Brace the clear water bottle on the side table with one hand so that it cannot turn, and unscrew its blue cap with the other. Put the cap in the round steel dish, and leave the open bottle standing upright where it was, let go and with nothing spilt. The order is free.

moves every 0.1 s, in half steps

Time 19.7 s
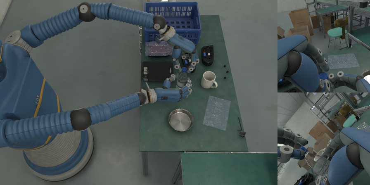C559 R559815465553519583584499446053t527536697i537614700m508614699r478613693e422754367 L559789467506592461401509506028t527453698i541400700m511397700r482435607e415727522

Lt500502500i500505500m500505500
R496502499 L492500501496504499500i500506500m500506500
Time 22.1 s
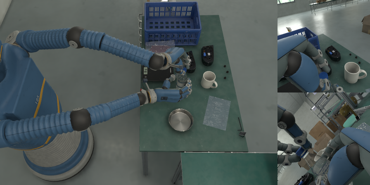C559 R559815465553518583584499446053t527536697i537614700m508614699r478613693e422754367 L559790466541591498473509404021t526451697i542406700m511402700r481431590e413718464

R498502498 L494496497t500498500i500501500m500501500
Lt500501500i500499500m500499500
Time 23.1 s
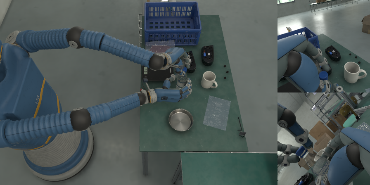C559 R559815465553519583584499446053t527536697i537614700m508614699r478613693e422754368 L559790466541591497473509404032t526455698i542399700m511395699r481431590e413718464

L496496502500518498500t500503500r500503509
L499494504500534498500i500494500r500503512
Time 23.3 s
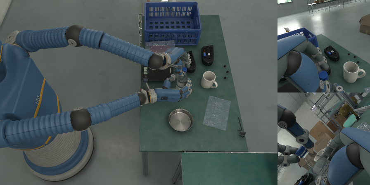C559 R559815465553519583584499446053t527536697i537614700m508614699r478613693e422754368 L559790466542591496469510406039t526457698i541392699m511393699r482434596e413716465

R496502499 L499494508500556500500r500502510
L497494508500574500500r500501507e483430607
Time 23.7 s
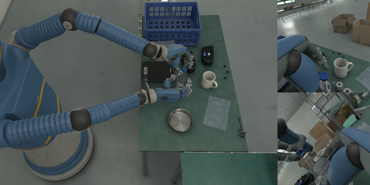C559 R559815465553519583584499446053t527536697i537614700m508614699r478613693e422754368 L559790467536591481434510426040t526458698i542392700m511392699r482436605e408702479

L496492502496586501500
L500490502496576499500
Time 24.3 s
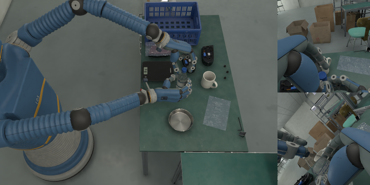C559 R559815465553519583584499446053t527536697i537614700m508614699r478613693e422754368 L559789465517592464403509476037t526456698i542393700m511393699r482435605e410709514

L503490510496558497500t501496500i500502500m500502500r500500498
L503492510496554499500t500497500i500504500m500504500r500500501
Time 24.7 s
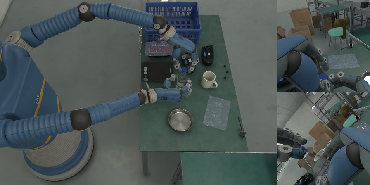C559 R559815465553519583584499446053t527536697i537614700m508614699r478613693e422754367 L559788467506592461400508505030t527453698i542397700m511397699r482435606e415727521

Lt500497500i500505500m500505500
R496502499 Lt500502500m500505500
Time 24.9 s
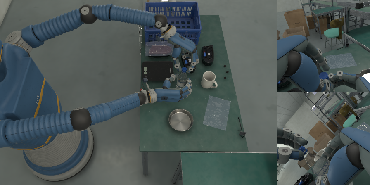C559 R559815465553519583584499446053t527536697i537614700m508614699r478613693e422754367 L559789467504591459401509509026t527452698i542400700m511400700r482435606e416731521

L494496499498496498500i500505500m500505500
L494496497500480498500i500505500m500499500
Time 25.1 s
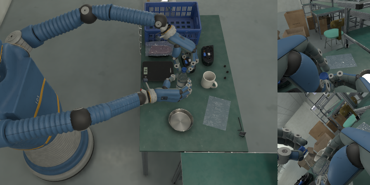C559 R559815465553519583584499446053t527536697i537614700m508614699r478613693e422754367 L559789467505591459401509508027t527454698i542402700m511401700r482435606e416731522

L493496495500462498500i500505500e486454504
L489494493502450500500i500502500
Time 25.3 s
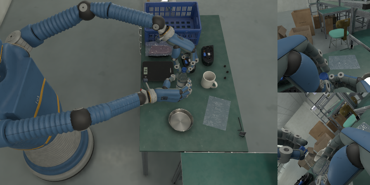C559 R559815465553519583584499446053t527536697i537614700m508614699r478613693e422754367 L559789467510591459400509497027t527455698i542405700m511399700r482435606e414727524

L489496493502446500500t500495499i500501499m500504499r500500499
L489494493502446500500t500491498i499503498m500507498r500500495
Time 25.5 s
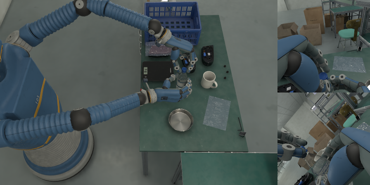C559 R559815465553519583585499447053t527536697i537614700m508614699r478613693e422754367 L559789466516590460402509481024t527453697i542405699m511400700r482435606e412718523

L489496495502444500500t501487497i499505498m499509497
L489494495504440501500t501490498r500500495e494430372
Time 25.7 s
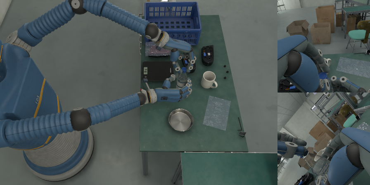C559 R559815465553518583585499447053t527536697i537614700m508614699r478613693e422754367 L559789466522590463406509466021t526450697i541406699m511400700r482435602e410709517

R498502496 L489494495504436501500r500500495
L491494493504428501500
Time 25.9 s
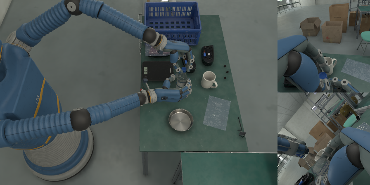C559 R559815465552518583585499447053t527536697i537614700m508614699r478613693e422754367 L559789466528590467414508450021t527450697i542406699m511400700r482435599e408702506

L493494493506418501500r500499496
L493494491506412501500r500499496
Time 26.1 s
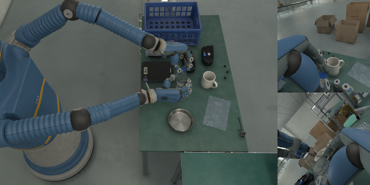C559 R559815465552518583585499447053t527535697i537614700m508614699r478613693e422754367 L559789467534590474427508432021t527450697i542406699m511401699r482434597e407698493

R498502496 L492494487506410501500r500499496
L492494487506416501500r500499496
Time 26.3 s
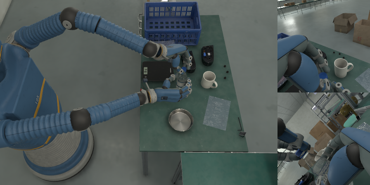C559 R559815465552519583585499447053t527535697i537614700m508614699r478613693e422754368 L559789467539590484447508416021t528451697i542407699m511401699r482434594e408701479

L492494485506428501500
R498502498 L490494487504448501500t499491498i499503499r500498497
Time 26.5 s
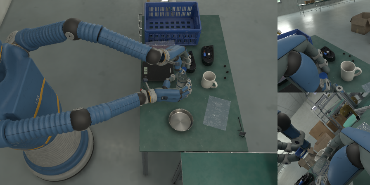C559 R559815465553519583585499447053t527535697i537614700m508614699r478613693e422754368 L559789467541591493465508407021t528451697i542407699m511402699r481433592e410709470

L491494489504470501500
L489492493502486500500
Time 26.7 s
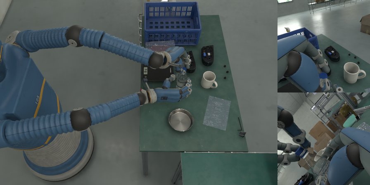C559 R559815465553519583584499446053t527535697i537614700m508614699r478613693e422754368 L559789466541591497473509404021t528451697i541406699m511402699r481432590e413716465

L491488495
L492486497
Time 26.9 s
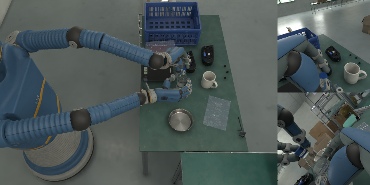C559 R559815465553519583584499446053t527535697i537614700m508614699r478613693e422754367 L559788466541591497474509404021t528450697i541406699m510401700r481432590e413718464

hold
R498502498
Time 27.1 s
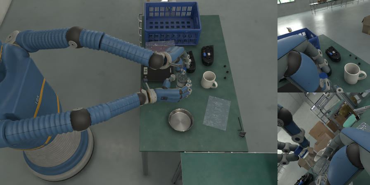C559 R559815465553518583584499446053t527535697i537614700m508614699r478613693e422754367 L559788466541591498474509404021t528450697i541406699m510401700r481432590e413717464

hold
L494494497
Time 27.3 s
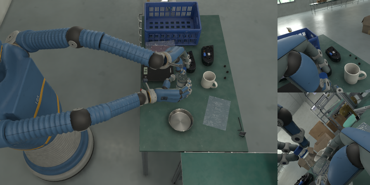C559 R559815465553518583584499446053t527535697i537614700m508614699r478613693e422754367 L559788466541591497474509404021t528450697i541406699m510401699r481432590e413717464

hold
Lt498491497r500499500
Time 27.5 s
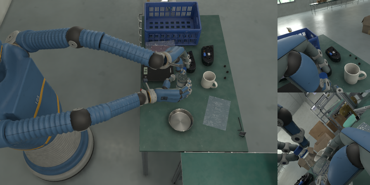C559 R559815465553518583584499446053t527535697i537614700m508614699r478613693e422754367 L559788466541591497474509404021t528450697i541406699m510401699r481432590e413717464

Rt499527494i499483496m500492498
R498500500t499511498i500493499m500497499r500498500 L494490497500502500500
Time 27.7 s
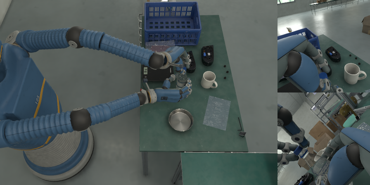C559 R559815465553518583584499446053t527535697i537614700m507614699r478613693e422754367 L559788466541591498474509404021t527450697i541406699m510401700r481431590e413718464

R498496500t500499500i500501500m500501500r500501500 L494486497
Rt500499500i500502500m500502500r500502500 L494480499500504500500
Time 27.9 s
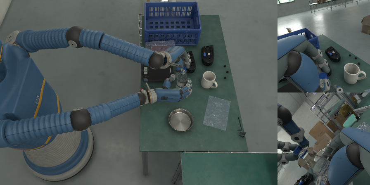C559 R559815465553519583584500446057t527533698i537615700m507615699r478614694e422754367 L559787466541591497473509404021t526451697i541407699m510401700r481431590e413717464

R496494499t500498500i500503500m500503500r500504500 L494474499502506502500t499493499i500501500m500506498
Rt499498500i500503500m500504500r500504500 L494468499502508502500t498495499
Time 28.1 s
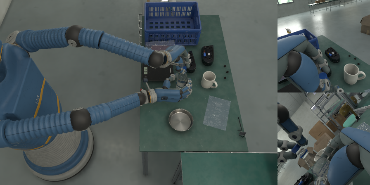C559 R559815465553519583584500446060t527532698i537617700m507617699r478616694e422753367 L559785466541591497471510405021t526451697i541407699m511401700r481431590e412716464

Rt499490500i500511500m500512500r500513500 L494462497502510502500e510516515
Rt499480500i500521499m500520500r500519500 L493456493500512502500
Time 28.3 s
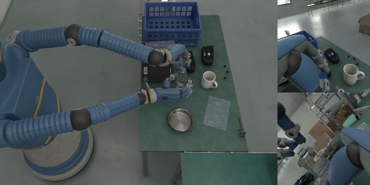C559 R559815465553519583584500446071t526527698i537623700m507624699r478623694e422753367 L559782465540592496469510406022t525451697i541407699m511401700r481431590e412714465

R496494497i500519500r500519500 L492452487500514502500
R488494483498500500500i500511500m500510500 L493452475500514502500t500492498
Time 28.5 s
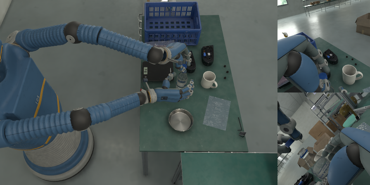C559 R559815465553519583584500446098t526513698i537638700m507637699r478636694e422753367 L558779464539592495465510407022t525451697i541407699m511401700r481431590e411712467

R478492467496502502500i500502500 L489458461501516504500m500507498
R462488440 L489466445502518504500t500491497i500502499m500507497
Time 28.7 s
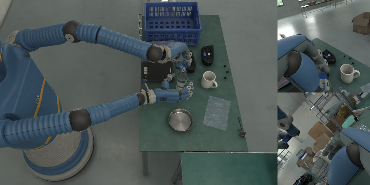C559 R557815462554520582584499445101t526511698i537638700m507638699r478638694e422751366 L558776461538592493461510409021t525451697i541407699m511401700r481431590e411710467

R447484420495502505500 L487472433502520504500t500489498i500503499m500509497
R435480399493502507500e498418422 L486482423502522502500
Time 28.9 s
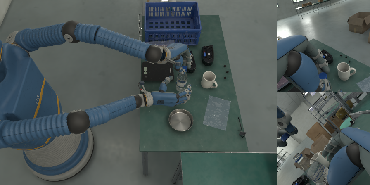C559 R553814455555522581583499444101t526511698i537638699m507638699r478638694e423745360 L557774456536593492456510411021t525451697i542407698m511401700r481431590e410709465

R425476389491502507500 L485492417502524504500
R422474381491502507500 L484502409502526504500
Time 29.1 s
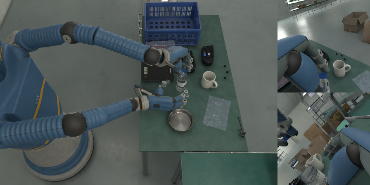C559 R547813445556525579582499443101t526511698i537638699m507638699r478638694e422736354 L556773449534593491449510414021t525451698i542407699m511401700r481431590e409709464

R420474379491502507500 L484508405502528504500
R420472379491502507500 L483522401502530504500
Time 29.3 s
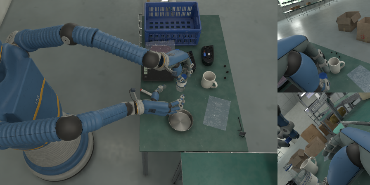C559 R541811435557529577581499441101t526511698i537638699m507638699r478638694e420727346 L556774441532594489443510419021t525451698i542407699m511401700r481431590e408709461

R420470379491500509500 L483536401503530506500
R420470379491500509500 L484556407503532506500
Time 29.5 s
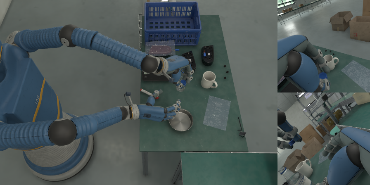C559 R534809425557532576580500440101t526511698i537638699m507638699r478638694e417720339 L554778432529595488436510424021t525451698i542408699m511401700r481431590e408710459

R420470377491502507500 L487576415501534506500
R420470379491502507500 L488594425501536506500e526554499
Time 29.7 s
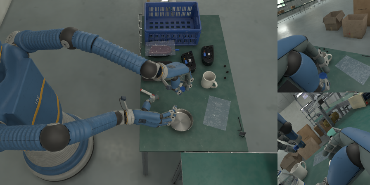C559 R528807415557535574579500439101t526511698i537638699m507638699r478638694e413713331 L553784425526596486429509430021t525451698i542408699m511401700r481431590e408712457

R420472379491502507500 L489606433501538506500e531560504
R420470381491502507500 L490612439503538506500e531568504
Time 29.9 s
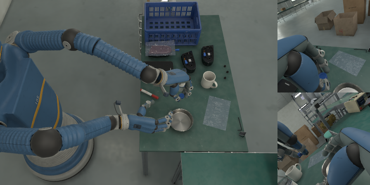C559 R521805405557538573579499438101t526511698i537638699m507638699r478638694e409707324 L553793419522596485421508439021t525451698i542408698m511401700r481431590e410714458

R420472381491502509500 L490614441503538506500t501489497m500510496e531576502
R425472389491502507500 L491608447501534506500
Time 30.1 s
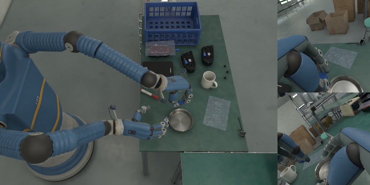C559 R515803395557541571578500437101t526511698i537638699m507638699r478638694e404701317 L552803414518597484415507448020t526451698i542407699m511401700r481431590e411718458

R431474398491502507500 L490598451501530506500
R441478415493502505500 L491584461501526504500
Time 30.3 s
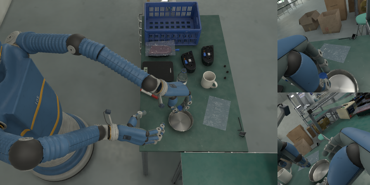C559 R510802386557544569577499436101t526511698i537638699m507638699r478638694e398696310 L552811410514598483411505455020t526450697i542407699m512401700r481431590e413723458

R451482430495502505500 L492570467500522502500
R461486446497502504500 L493552477500518500500
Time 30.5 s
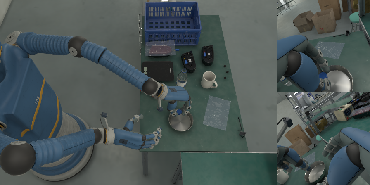C559 R506800380557545568577499436101t526511698i537638699m507638699r478638694e394693306 L551817407512598483408505461020t526450697i542407699m512401700r481431590e414727457

R471488459497502504500 L494538485498512500500
R481492476 L495522491498508500500
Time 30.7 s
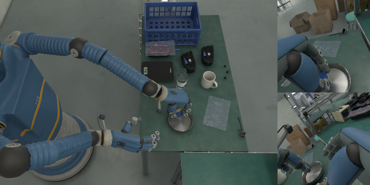C559 R504800377557546568576500435101t526511698i537638699m507638699r478638694e391691303 L551820405511598482407504464020t526450697i542407699m512401700r481431590e415729457

hold
hold
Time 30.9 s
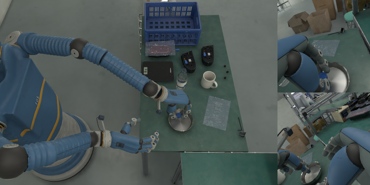C559 R503800376557547567576500435101t526511698i537638699m507638699r478638694e390690302 L551821405511598482406504465020t526450697i542407699m512401700r481431590e416731458

R498496500
hold
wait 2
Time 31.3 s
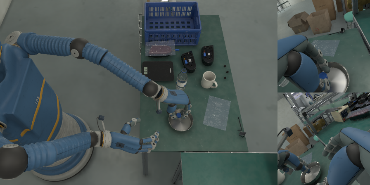C559 R503800376557547567576500435101t526511698i537638699m507638699r478638694e389690302 L551821405511598482406504465020t526450697i542407699m512401700r481431590e416730458

hold
R497492504
hold
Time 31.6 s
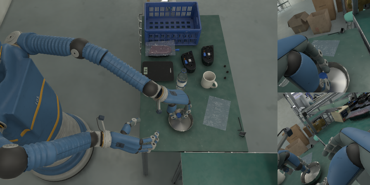C559 R503800376557547567576500435101t526511698i537638699m507638699r478638694e389690302 L551821405511598482406504465020t526450697i542407699m512401700r481431590e416730458

hold
R496494502
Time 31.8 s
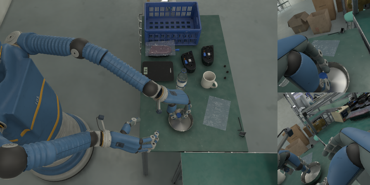C559 R503799376557547567576500435101t526511698i537638699m507638699r478638694e389690302 L551821405511598482406504465020t526450697i542407699m512401700r481431590e416730458

hold
hold
L496508502500502500500
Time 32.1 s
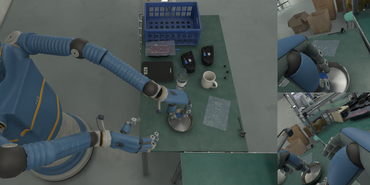C559 R503799376557547567576500435101t526511698i537638699m507638699r478638694e389690302 L551821405511598482406504465020t526450697i542407699m512401700r481431590e416730458

L498522502500506500500t501489497i499501500m499510496
L498538502500508500500
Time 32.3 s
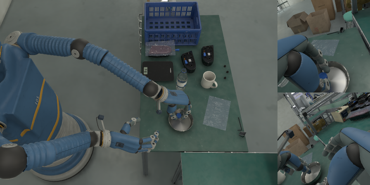C559 R503799376557547567576500435101t526511698i537638699m507638699r478638694e389690302 L551823405510598482406504467021t527450697i541407699m512401700r481431590e416732458

L499546504500510500500
L499546504500510500500
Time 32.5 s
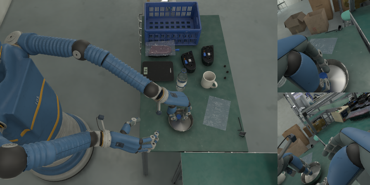C559 R503799376557547567576500435101t526511698i537638699m507638699r478638694e389690302 L551827405509598482405503469021t527450697i541406699m511401700r481431590e417734458

L497538504500508500500
L496530502500506498500
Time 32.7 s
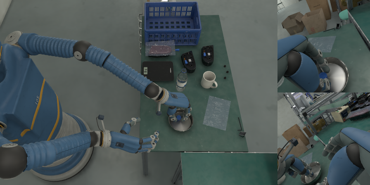C559 R503799376557547567576500435101t526511698i537638699m507638699r478638694e389690302 L552831405509598482404503472021t527450697i541406699m511401700r481431590e417737459

L494522501500504498500t500492498m499508497
L494512501t500497499i500501500m500503499
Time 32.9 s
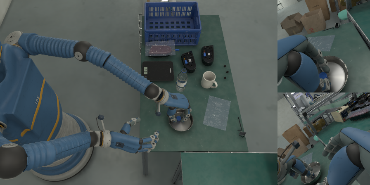C559 R503799376557547567576500435101t526511698i537638699m507638699r478638694e389690302 L552833405509598482404504473021t527450697i541406699m511401700r481431590e418738459

Lt500501500i500499500m500499500
Lt500502500i500498500m500498500
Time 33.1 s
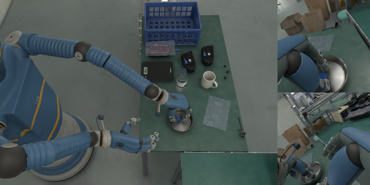C559 R503799376557547567576500435101t526511698i537638699m507638699r478638694e389690302 L552834405509598482404504473023t527452697i541406699m511400700r481431590e418738459

Lt500503500i500496500m500496500
Lt500504500i500495500m500496500
